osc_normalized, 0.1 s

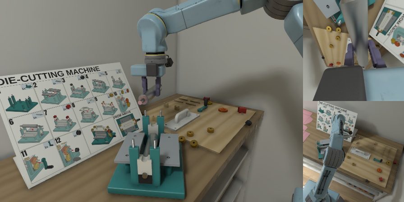R 574 54 187, 0 0 -100, 92 39 0, 31. Base. Camera 227 464 336, 64 -70 -32, -75 -66 -3

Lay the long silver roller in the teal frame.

[-0.098, 0.132, 0.021, 0.003, -0.006, 0.069, 0.37, 0.000, 0.000, 0.000]
